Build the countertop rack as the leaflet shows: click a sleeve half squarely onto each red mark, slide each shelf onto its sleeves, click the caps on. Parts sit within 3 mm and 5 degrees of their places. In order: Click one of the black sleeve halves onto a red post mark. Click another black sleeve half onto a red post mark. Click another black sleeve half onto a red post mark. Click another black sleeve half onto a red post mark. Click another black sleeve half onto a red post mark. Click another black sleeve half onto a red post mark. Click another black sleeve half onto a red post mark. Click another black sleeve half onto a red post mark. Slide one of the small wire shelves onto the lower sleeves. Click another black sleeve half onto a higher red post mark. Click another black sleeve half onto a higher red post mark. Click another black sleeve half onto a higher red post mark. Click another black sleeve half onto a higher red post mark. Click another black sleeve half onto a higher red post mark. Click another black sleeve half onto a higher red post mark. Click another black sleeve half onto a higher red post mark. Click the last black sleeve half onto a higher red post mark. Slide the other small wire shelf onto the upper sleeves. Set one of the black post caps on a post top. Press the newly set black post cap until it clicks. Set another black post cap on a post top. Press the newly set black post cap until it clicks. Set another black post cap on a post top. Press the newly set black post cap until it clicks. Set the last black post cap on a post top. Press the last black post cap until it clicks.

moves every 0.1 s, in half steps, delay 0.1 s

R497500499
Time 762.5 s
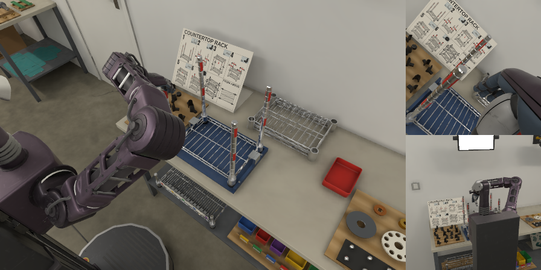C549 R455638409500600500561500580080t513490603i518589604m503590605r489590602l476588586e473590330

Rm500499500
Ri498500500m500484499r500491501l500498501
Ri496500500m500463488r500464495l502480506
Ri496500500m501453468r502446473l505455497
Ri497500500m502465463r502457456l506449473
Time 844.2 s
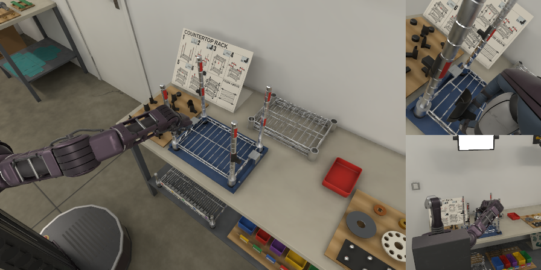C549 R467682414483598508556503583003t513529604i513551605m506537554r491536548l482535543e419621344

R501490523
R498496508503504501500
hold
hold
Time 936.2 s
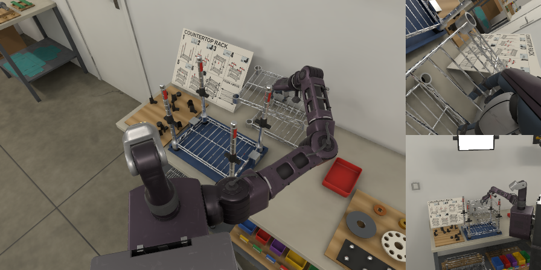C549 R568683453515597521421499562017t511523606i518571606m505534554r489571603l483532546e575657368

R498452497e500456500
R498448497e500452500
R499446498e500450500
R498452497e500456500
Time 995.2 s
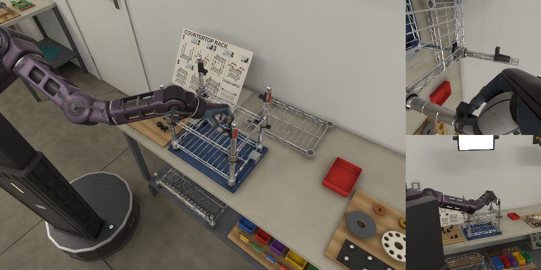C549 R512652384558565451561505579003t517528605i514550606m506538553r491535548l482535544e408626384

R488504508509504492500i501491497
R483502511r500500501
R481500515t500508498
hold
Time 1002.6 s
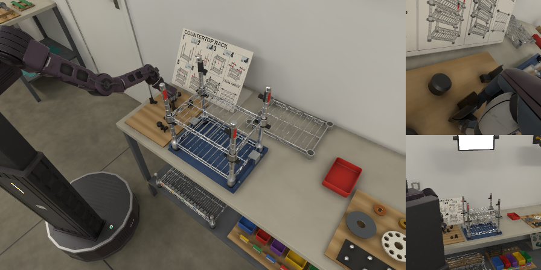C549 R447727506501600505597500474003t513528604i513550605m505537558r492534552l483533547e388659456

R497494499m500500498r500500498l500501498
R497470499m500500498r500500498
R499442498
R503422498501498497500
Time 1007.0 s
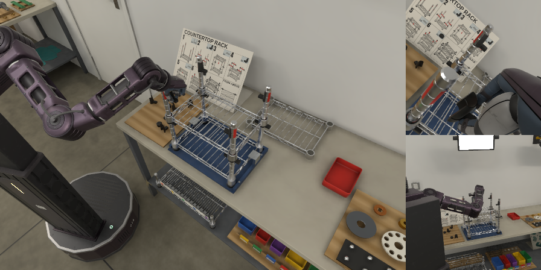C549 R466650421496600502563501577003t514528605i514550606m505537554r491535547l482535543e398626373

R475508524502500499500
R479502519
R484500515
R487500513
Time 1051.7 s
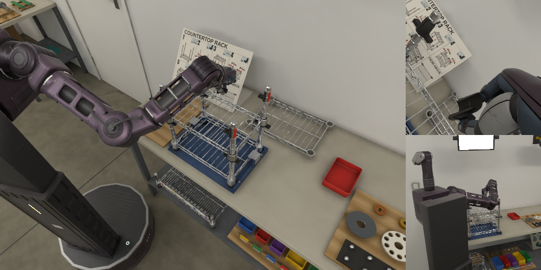C549 R512640416518598512537482591003t513528605i514550605m506538553r491536547l482535543e439623363

B474456500
B477461500
B481468500
B485475500
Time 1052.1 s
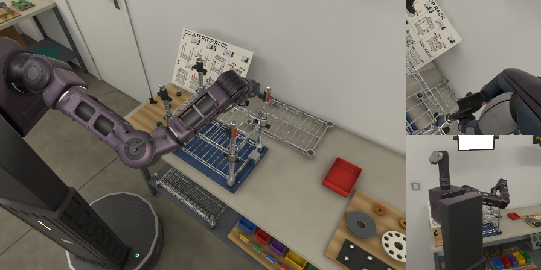C549 R527640401518598512537482591003t513528605i514550605m506538553r491536547l482535543e455623347

B490483500
B495492500
hold
R494498506
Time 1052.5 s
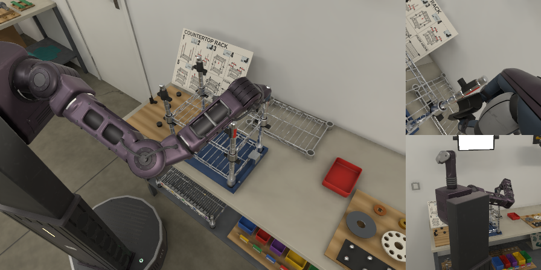C549 R532640395518598512537482591003t513528605i514550605m506538553r491536547l482535543e461623340

hold
hold
hold
hold
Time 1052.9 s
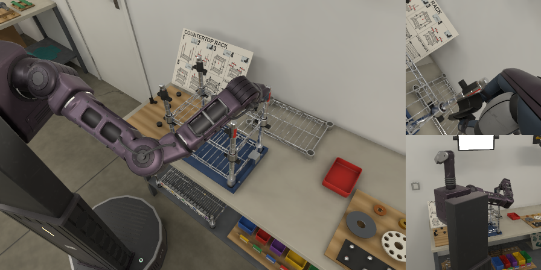C549 R531640396518598512537482591003t513528605i514550605m506538553r491536547l482535543e461623341

hold
R505510478499508506500
R512524449498516511500
R514534426494524513500
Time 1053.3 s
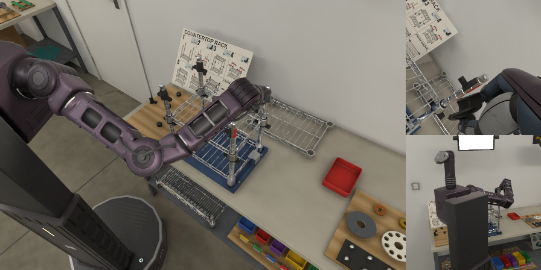C549 R532641393516598511541483590003t513528605i514550605m506538553r491536547l482535543e461623340

R509534418492528513500
R493528426487526509500
R475520440483522504500
R458508458481518500500
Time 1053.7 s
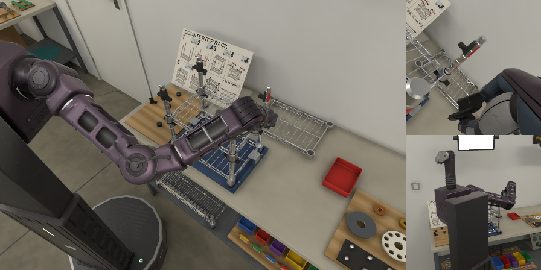C549 R533648377509600503557492582003t513528605i514550605m506538553r491536547l482535543e458624336

R451502472483514499500
R466498488
R484500498496502500500
hold
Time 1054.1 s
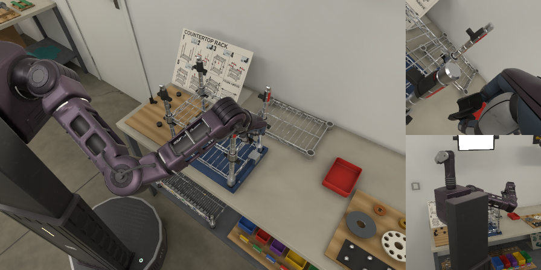C549 R526648372510599493563499578003t513528605i514550605m506538553r491536547l482535543e451625330

hold
R499498503
R493504507e498496497
R483516518499502498500
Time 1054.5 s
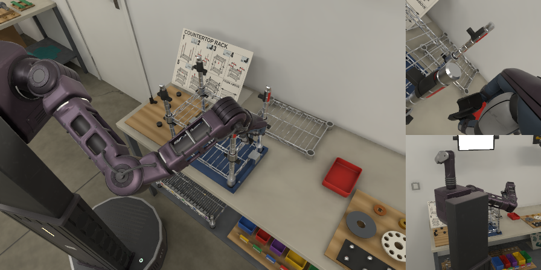C549 R526648372509599493563500578003t513528605i514550605m506538553r491536547l482535543e451625330

R476522525499504498500
R472518527
R476510525
R480504520502500499500
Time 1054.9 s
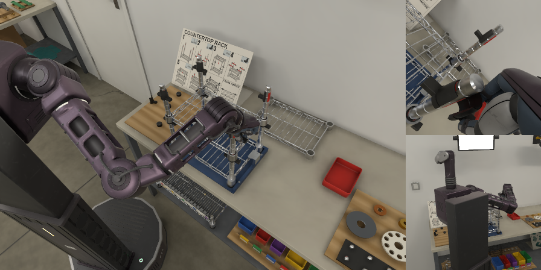C549 R521652376510599492564500577003t513528605i514550605m506538553r491536547l482535543e449627329

R482500516
R483498514
R484500513
R487500513t503509498i500492498
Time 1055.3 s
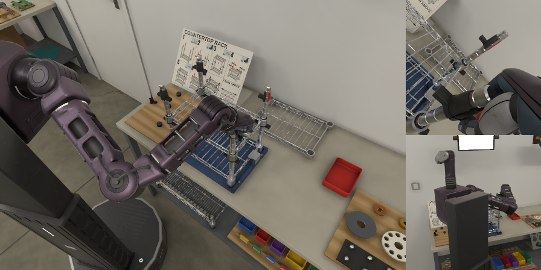C549 R518653378511599492565499576003t512528604i514550605m506538553r491536547l482535543e447628328

R485498514
R484498515
R482498516
R480496520t506508497
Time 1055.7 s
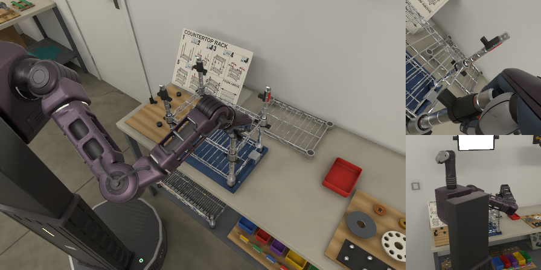C549 R517653379511599493565499576003t511528605i513551606m506538553r491536547l482535543e446629328

R480496520500498500500
Rt503510498i502489497m500499500
hold
hold
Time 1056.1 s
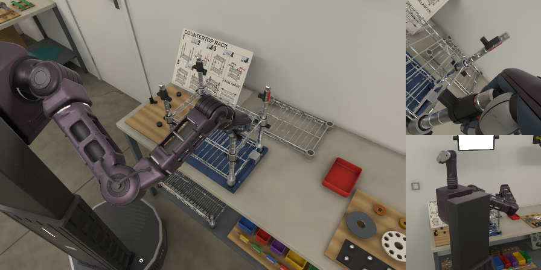C549 R517652379511599493565498576003t510529604i513551606m505538553r491536547l482535543e446629327

hold
R487498513
R495498508t504508497i502490497m500499500
R501500502t504507498i502491497m500499501r500500501l500500501
R508500497
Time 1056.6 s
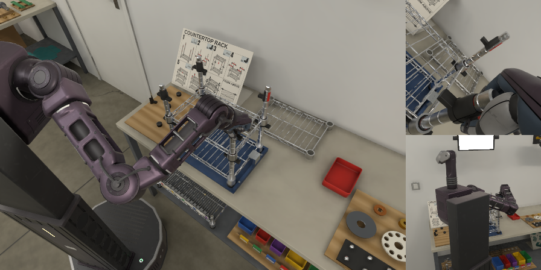C549 R517652379510599493565499576003t510529605i513551606m505538553r491536547l482535543e446629328

R513502494t503507498i501493498m500500502
R513500491t502507498r500500501l501499501
R512500492t500507498
Rt498507498m500500501r500499501
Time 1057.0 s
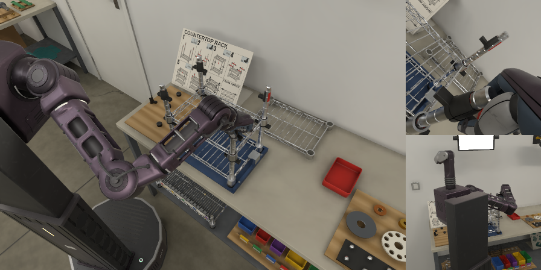C549 R519652378511599493564499577003t514528605i513550606m505537555r491535549l482534544e447628328

Rt497507498l500500501
Rr500500501
Rm500500501
R512496490t498503499i500497499
R528486477t501500500i500499500m500500499r500500499
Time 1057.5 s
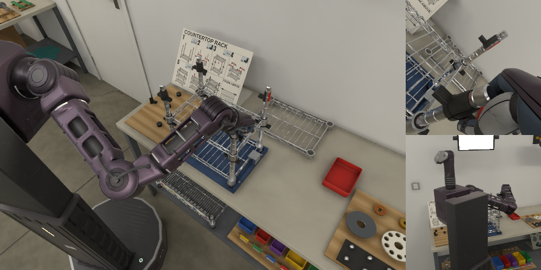C549 R519652378511599493564499577003t514528605i513550606m505537556r491535550l482534545e447628328

R534474471503502498500t500498500i500502500m500500499l500500499
R521460477510500493500t500496500i500504500
R500444488520500490500t499493500i499508500m500500502r500500502l500500501
R486428500527500487500m500501503r500499504l501499503
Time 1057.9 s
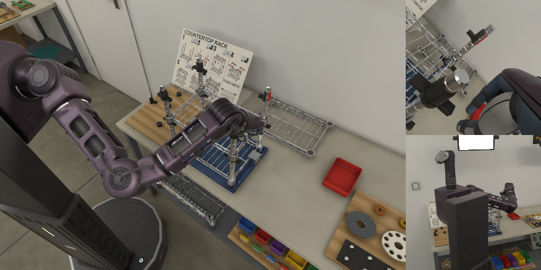C549 R525648373512599496564495576006t514526605i513552606m505537556r491535549l482534545e449627329

R478420510534500483500m500501503
R474418519536498482500t499499500m500500502r500499504l501499503
R472418535537496481500m500500502r500500502
R468420554537494481500r500500502
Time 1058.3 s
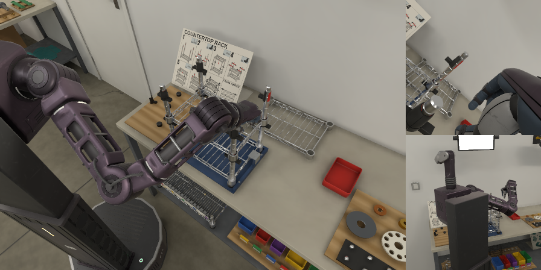C549 R522633375523596517562472573015t513521605i512558606m505538559r492534554l482533548e445630328

R467430574533492481500m500500502l500500501e501524516
R464440592529488482500e508520519
R463454605524488485500
R462466610521488484500
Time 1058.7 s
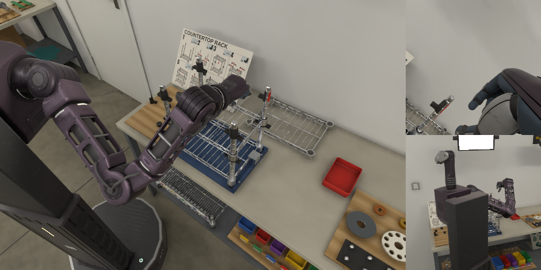C549 R516619388533586540553449567015t513520605i512558606m505537561r492534555l482533550e445635331

R461478613515488486500m500499501
R460488614511488488500
R457498614510490489500
R451506613508492490500
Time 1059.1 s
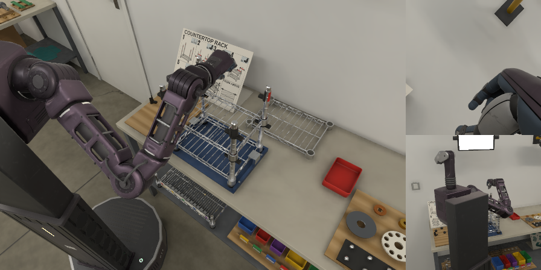C549 R508613411537577552542437565014t513520605i512558606m506537562r492534555l482533550e449638337

R446512609505492490500
R443520606502492492500
R438530600500494493500
R433538596498496494500
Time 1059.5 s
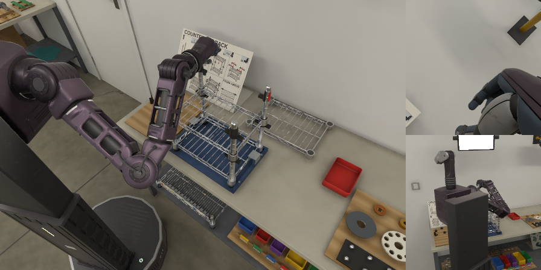C549 R498615433539573556534432564014t513520605i512558606m506537562r492534555l482533550e453641345

R426548588497500495500
R423558581493500497500
R422564572492500498500
R423570564489502498500
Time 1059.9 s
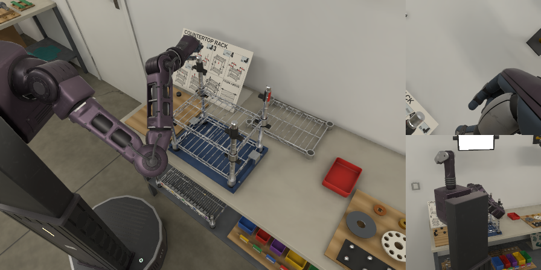C549 R485625450541572555532432566014t513520605i512558606m506536562r492534555l482533550e455647356

R424574559486502500500
R423578554484502501500
R425584553482500502500
R427584550482500505500
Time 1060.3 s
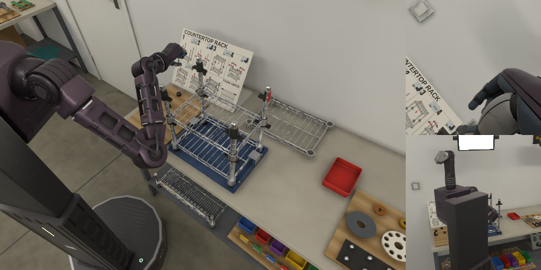C549 R470639462543577548532438571014t513520605i512558606m506536562r492534555l482533550e450656368

R430586550480500506500
R433588551479498504500
R436590551479498504500
R437590553477496505500
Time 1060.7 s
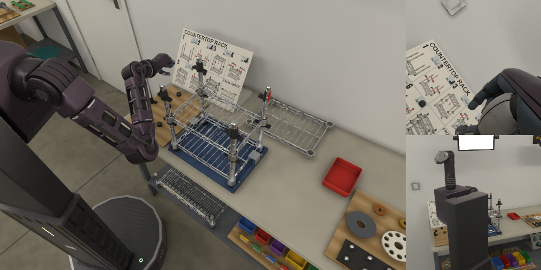C549 R456657472541584537534449579014t513520605i512558606m506536562r492534555l482533550e440665379

R439590554476496506500
R440590555476496506500
R443590556477496508500
R444590558477494508500
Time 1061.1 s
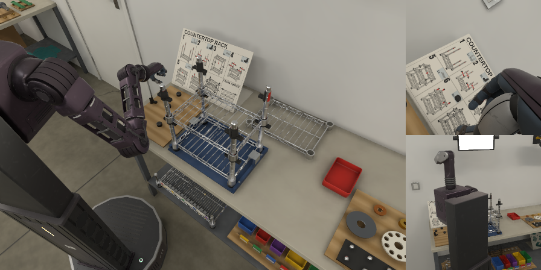C549 R444676482537590523534464587014t513520605i512558606m506536562r492534555l482533550e430669389

R447590558475494509500
R446590561475492509500
R446590561475492509500
R448590560475492509500
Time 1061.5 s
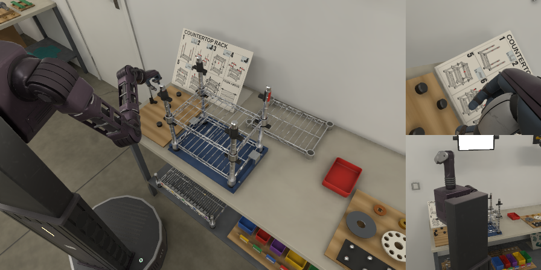C549 R433694493531595509532481593014t513520605i512558606m506536562r492534555l482533550e421670402

R455582555477494508500
R463568546481494508500
R476544530489496505500
R487520513
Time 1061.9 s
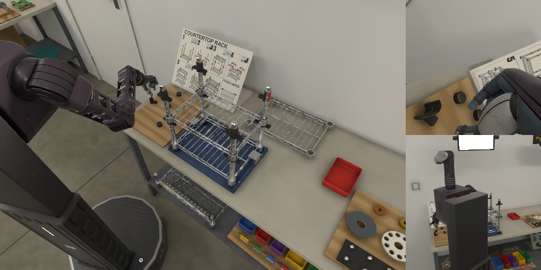C549 R424711504526596494528498596014t513520605i512558606m506536562r492534555l482533550e414666417

hold
R498498497500500500500
hold
hold
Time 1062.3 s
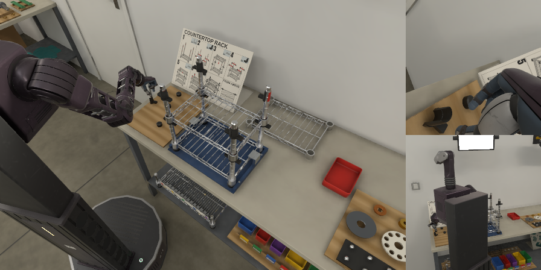C549 R422713506525597492527500596014t513520605i512558606m506536562r492534555l482533550e413665420

hold
hold
hold
R499500498
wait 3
R500524496
R498550494
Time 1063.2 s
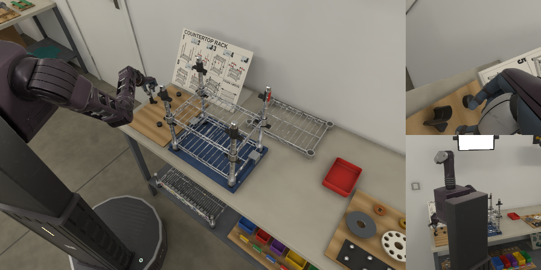C549 R423714506525597492527501596014t513520605i512558606m506536562r492534555l482533550e413665419

R497560492
R497552495
R498538497
R499526498502500499500
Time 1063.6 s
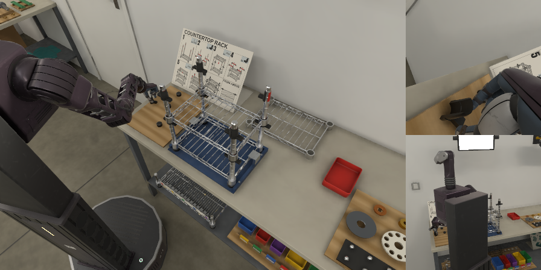C549 R423724504525597492527501596014t513520605i512558606m506536562r492534555l482533550e411665420

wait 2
Rt500501499
hold
R498500501
hold
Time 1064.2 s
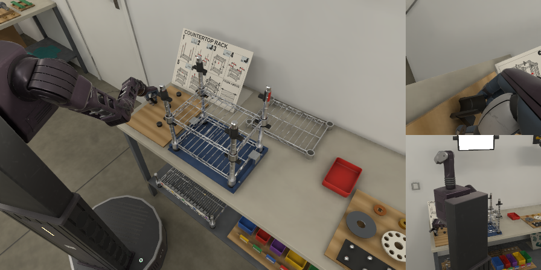C549 R423727504525597493527500596013t513521604i512558606m506536562r492534555l482533550e411664421

hold
Rt500504501i501494500
hold
Rt500504500i501493499
Rt500506499i501492499
Rt500506500
